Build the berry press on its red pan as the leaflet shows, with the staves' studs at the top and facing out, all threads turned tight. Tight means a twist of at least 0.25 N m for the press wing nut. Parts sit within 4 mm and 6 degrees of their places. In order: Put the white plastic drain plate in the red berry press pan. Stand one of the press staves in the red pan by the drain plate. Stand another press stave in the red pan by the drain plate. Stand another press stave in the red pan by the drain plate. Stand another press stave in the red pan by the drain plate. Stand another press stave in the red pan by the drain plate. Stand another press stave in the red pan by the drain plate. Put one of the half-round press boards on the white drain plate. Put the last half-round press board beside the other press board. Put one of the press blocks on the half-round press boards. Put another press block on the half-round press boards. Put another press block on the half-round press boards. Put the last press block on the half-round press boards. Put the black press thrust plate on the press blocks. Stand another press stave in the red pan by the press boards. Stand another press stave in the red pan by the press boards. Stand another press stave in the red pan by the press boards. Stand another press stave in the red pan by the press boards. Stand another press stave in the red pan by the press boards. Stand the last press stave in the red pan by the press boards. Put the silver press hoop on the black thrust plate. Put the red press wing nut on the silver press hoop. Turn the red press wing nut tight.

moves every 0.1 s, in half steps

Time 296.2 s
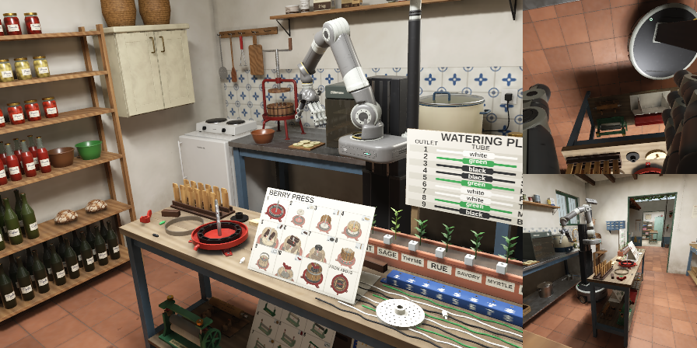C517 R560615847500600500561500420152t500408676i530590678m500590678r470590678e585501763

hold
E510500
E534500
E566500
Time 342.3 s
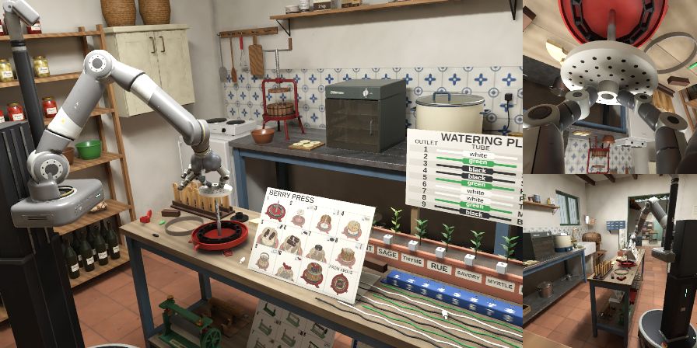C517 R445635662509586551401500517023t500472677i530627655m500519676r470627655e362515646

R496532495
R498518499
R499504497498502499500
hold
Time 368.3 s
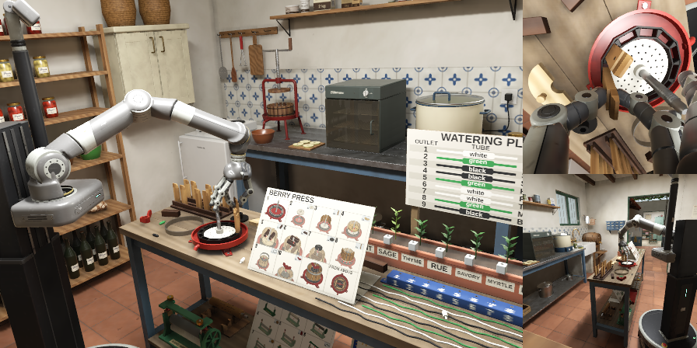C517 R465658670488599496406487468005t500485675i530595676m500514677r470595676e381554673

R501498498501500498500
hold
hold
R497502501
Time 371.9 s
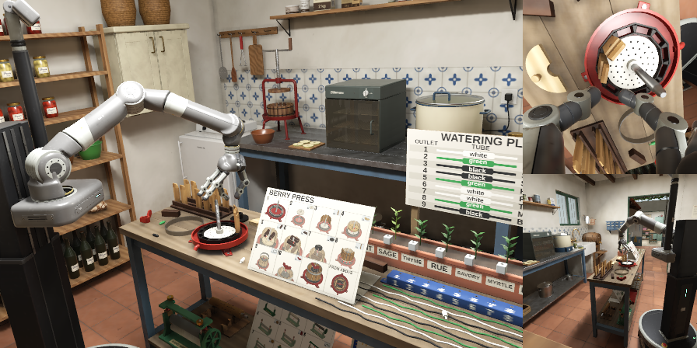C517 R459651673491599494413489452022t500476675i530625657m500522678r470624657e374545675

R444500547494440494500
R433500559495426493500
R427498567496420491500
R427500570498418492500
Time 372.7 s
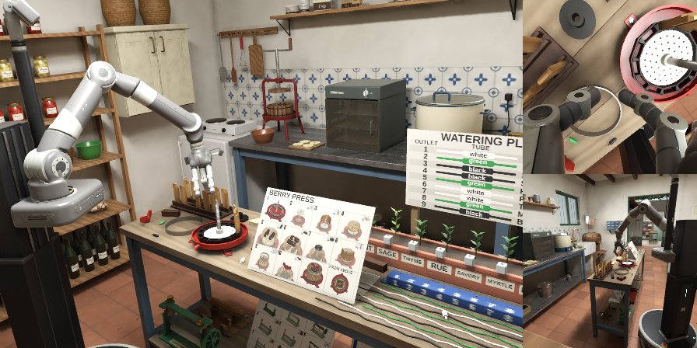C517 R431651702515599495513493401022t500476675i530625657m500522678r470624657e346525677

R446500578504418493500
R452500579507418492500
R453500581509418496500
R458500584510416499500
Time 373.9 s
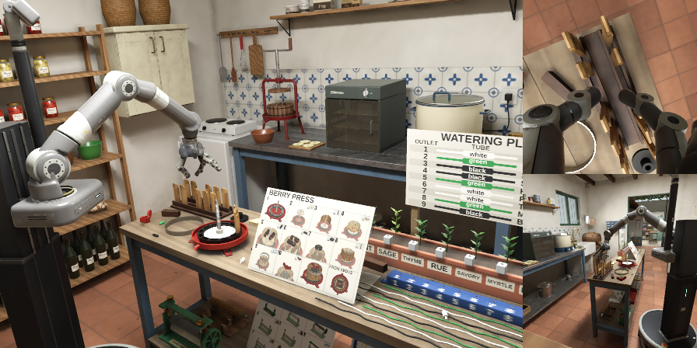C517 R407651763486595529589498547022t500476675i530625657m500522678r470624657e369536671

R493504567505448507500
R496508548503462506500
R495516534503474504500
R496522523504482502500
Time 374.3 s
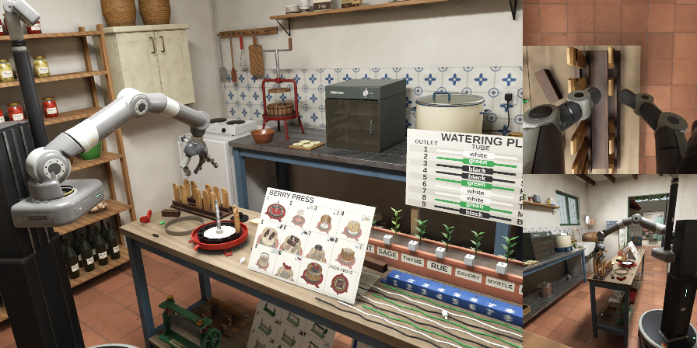C517 R406652774474593525570500571022t500476675i530625657m500522678r470624657e374554680

R499516511
hold
hold
hold
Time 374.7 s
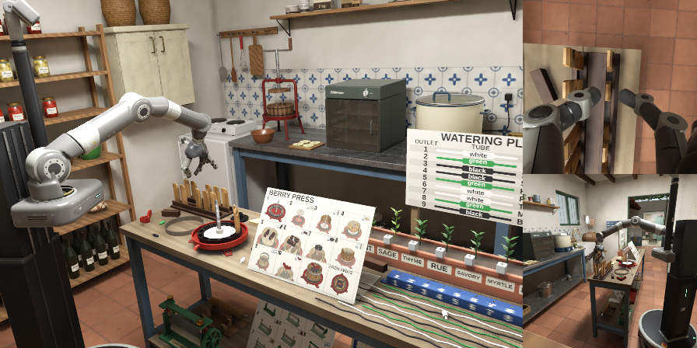C517 R406655776472593525566500575022t500476675i530625657m500522678r470624657e375557681

R500522500
R498546499
R497554501
R500550500
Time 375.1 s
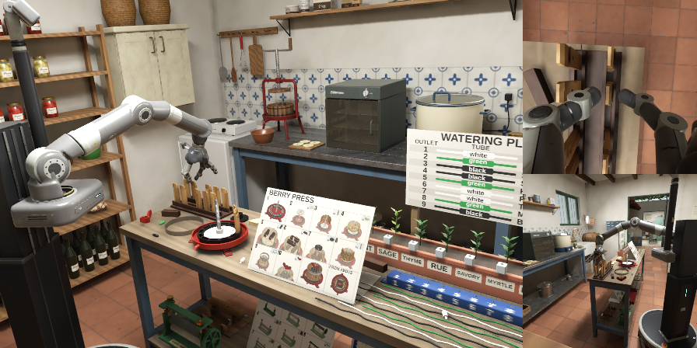C517 R405663776472593525566500575022t500476675i530625657m500522678r470624657e376561682

R500544500
R499538497
R500522500
hold
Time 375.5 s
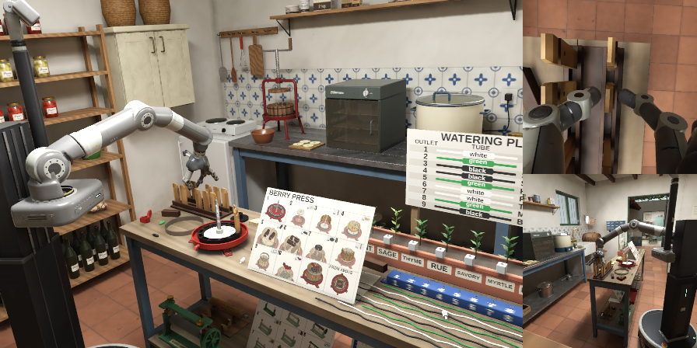C517 R405671776472593525566500575022t500476675i530625657m500522678r470624657e377565683

hold
hold
Rt500503500m500496500
Rt500504500
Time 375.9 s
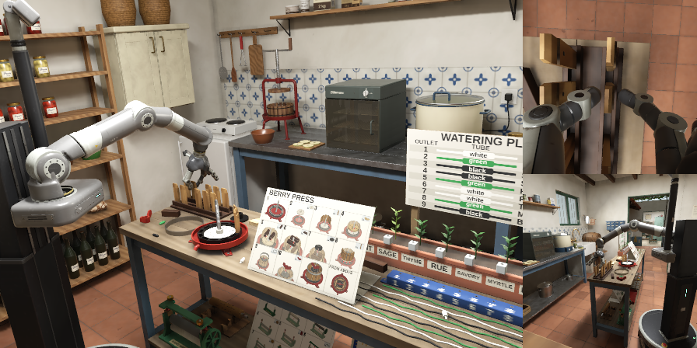C517 R405671776472593525566500575019t500477675i530625657m500520678r470624657e377565683

Rm500495500
Rt500504500m500495500
Rt500504500m500495500
Rt500504500m500495500
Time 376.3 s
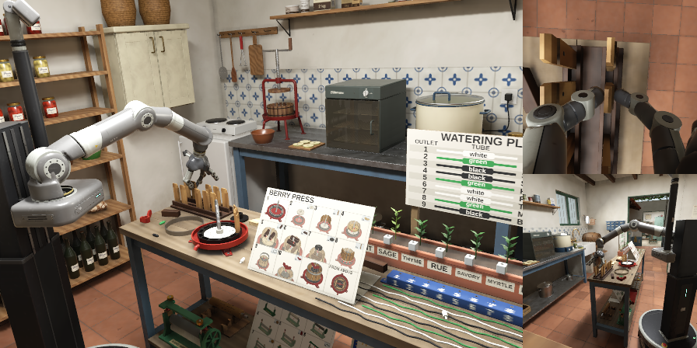C517 R405671776472593525566500575009t500482676i530625657m500515678r470624657e377565683

Rt500504500m500495500
Rt500508497i500497503m500487494r500498502
Rt500517492i500493506m500473485r500495505
Rt500524487i500493506m500463477r500493506
Ri500492506r500492506
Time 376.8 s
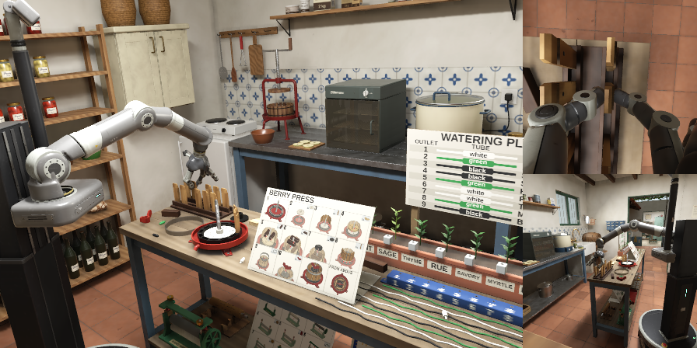C517 R405671776472593525566500575005t500484675i530619661m500512677r470620661e377565683

R499500497505502496500t500524488i500492506m500463478r500492506
R499498497508504493500i500492506r500492506
R499488497t500523489i500492505r500492505
R498482499503502499500i500492505r500492505
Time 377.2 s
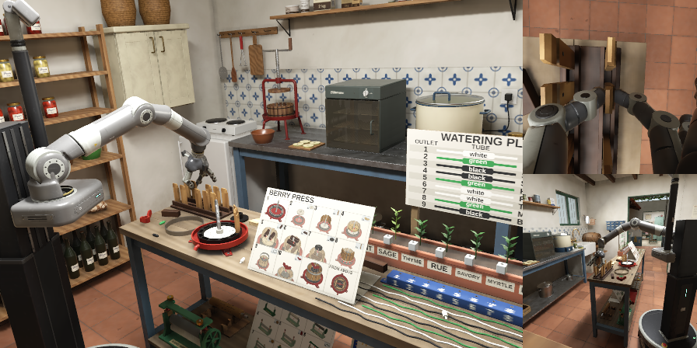C517 R405670776476593529567495574005t500484675i530610668m500512677r470610668e377561681

R498482499i500492505r500492505
R500480500i500492505r500492505
R500478500i500492504r500492504
R500478500
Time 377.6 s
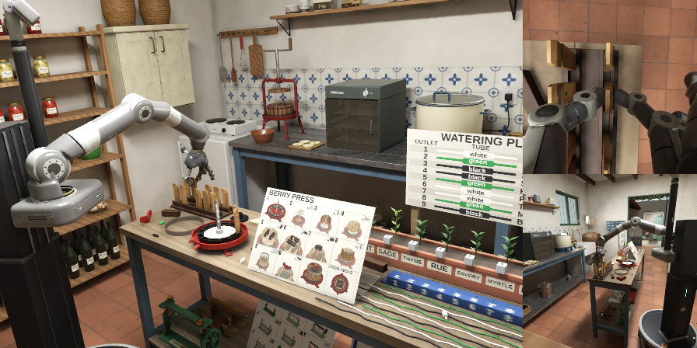C517 R405666776476592529568494573005t500484675i530600674m500512677r470600674e377558680

R502462496
R507440488i500497501r500496501
R518418467
R531412444
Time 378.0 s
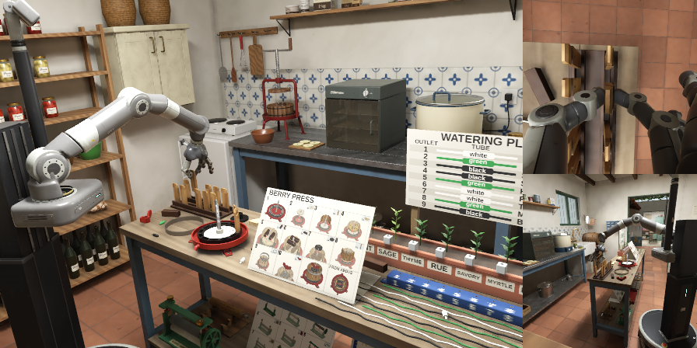C517 R407653773476592530568494573005t500484675i530595676m500512677r470595676e376550676

R543424421497498501500
R553446404496498503500
R559466393
R562480388498498504500
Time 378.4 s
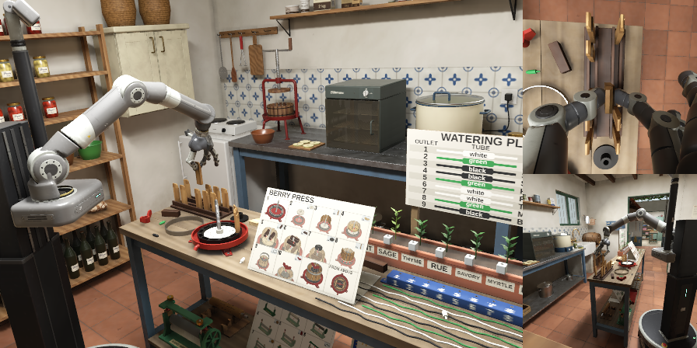C517 R418641753476593529568495573005t500484675i530595676m500512677r470594676e378538662

R563486386
R564490387496498503500
R564492384
R564490384
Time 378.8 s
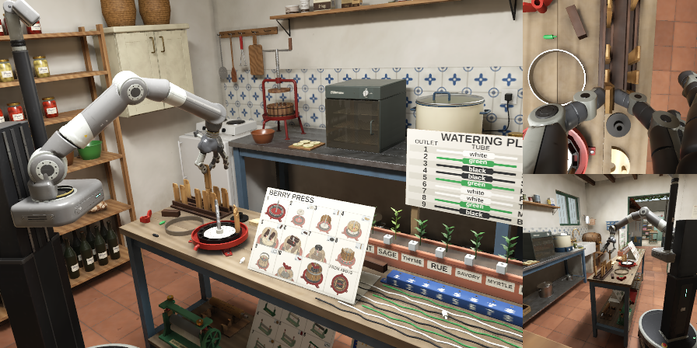C517 R430638731474593528567497574005t500484675i530595676m500512677r470594676e382534648

R563490386496500503500
R562492388
R562496391
R561504390497498501500
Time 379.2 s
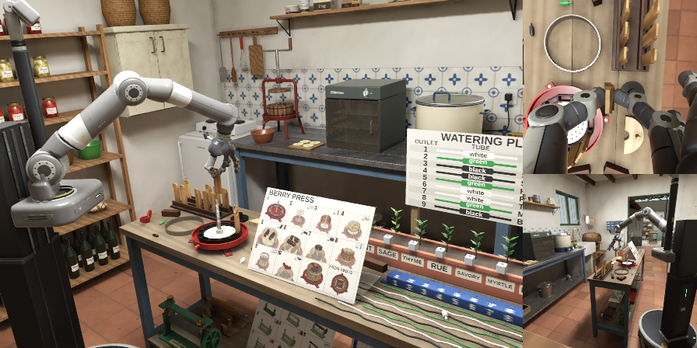C517 R444636706473593526567498574005t500484675i530595676m500512677r470594676e386534637

R558520395
R553540404498500504500
R541566425
R531586448
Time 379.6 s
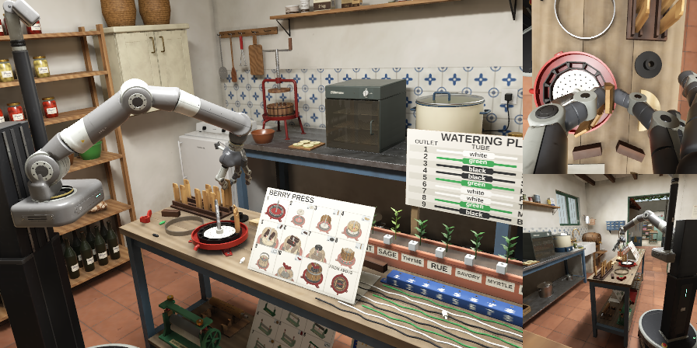C517 R457645681471592526566500575005t500484675i530595676m500512677r470594676e393542629

R514580474498498499500
R504558493
R500530500
hold
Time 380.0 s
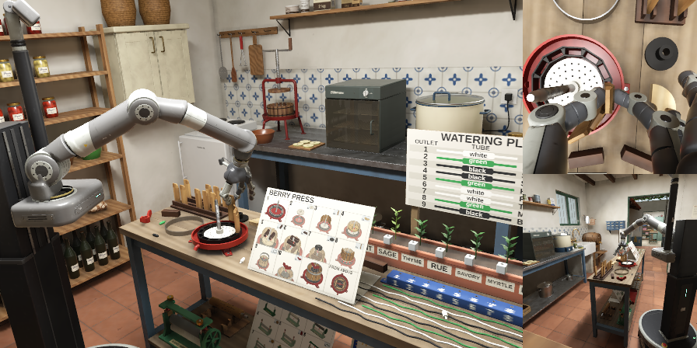C517 R459658678471592525566501575005t500484675i530595676m500512677r470594676e397550628

hold
hold
R499510502499504497500
R499522502
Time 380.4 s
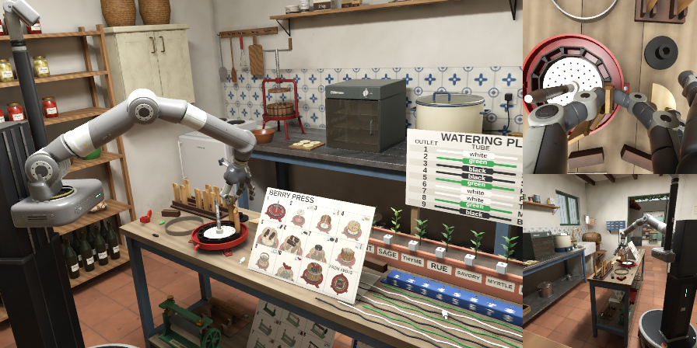C517 R459659678472593525567500574005t500484675i530595676m500512677r470594676e397549628

R497524501500502500500
R500522500
R497524496
R496526495
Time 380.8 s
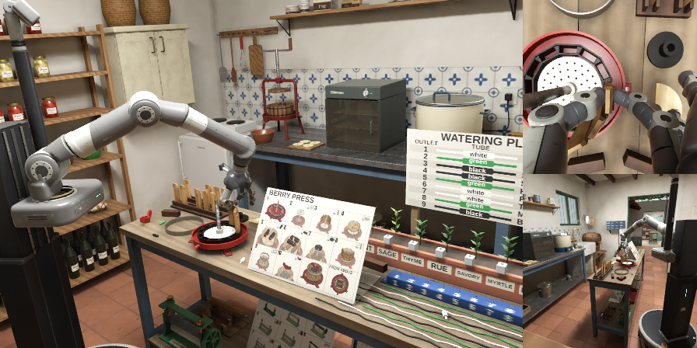C517 R459665678472593525567500574005t500484675i530595676m500512677r470594676e398552628

R497516496
hold
hold
R498500499
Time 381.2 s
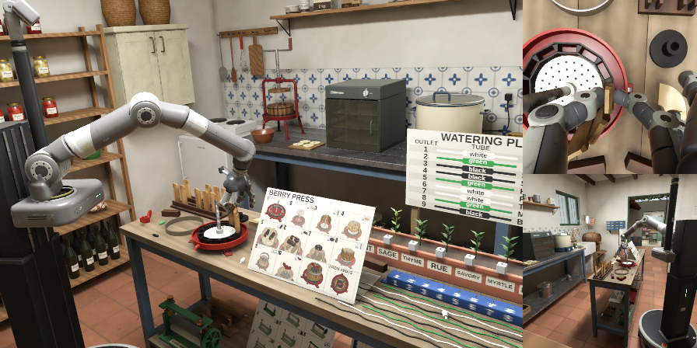C517 R458667678473593525567500574005t500484675i530595676m500512677r470594676e398552628

Rt500518492m500471485
Rt500506498m500489496
Rt500499500m500501500
Rt500498500m500502500
Rt500497500m500503500
Rt500496500m500503500
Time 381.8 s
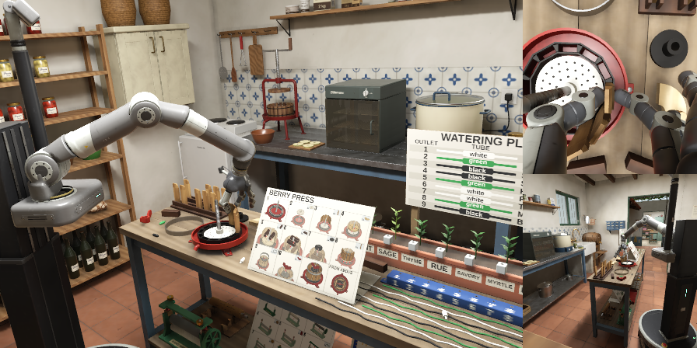C517 R458667677473593525567500574011t500481675i530595676m500516678r470594676e398552628

Rt500494500i500514493m500506500r500514493
Rt500496500i500520489r500517491
Ri500522486r500521488
Ri500515489r500514490
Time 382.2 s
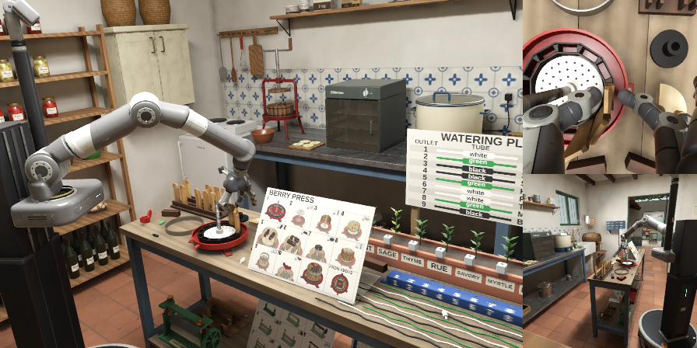C517 R458667677473593525567500574021t500477675i530613666m500521678r470611668e398552628

Ri500510492r500512491
Ri500507495r500509493
R500496500
R500476500
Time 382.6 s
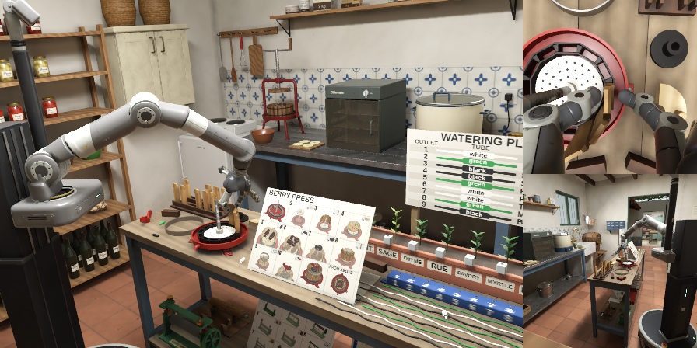C517 R458667677473593525567500574021t500477675i530624658m500521678r470624658e398552628

R500456500
R498444499i500501499
R497442501
R491452511i500502498
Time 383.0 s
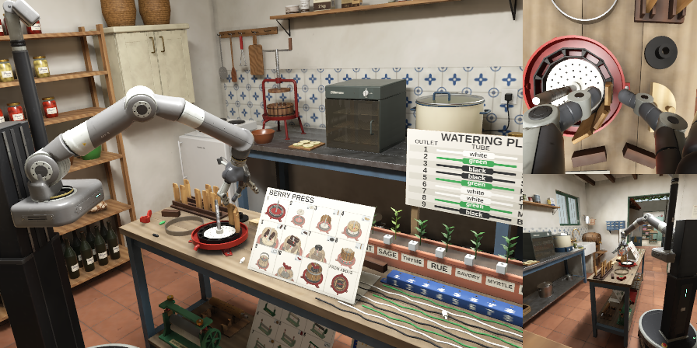C517 R458657677473593525567500574021t500476675i530623659m500521678r470625657e395546627

R482470524
R474486536e486480522
R468496542
R457500558i500503497
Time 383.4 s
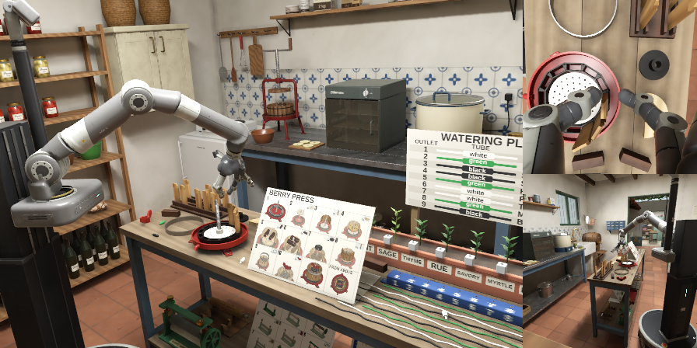C517 R453651685473593525567500574021t500477675i530623659m500521678r470625657e392541631

R442502576
R433504589
R426504596
R426504596
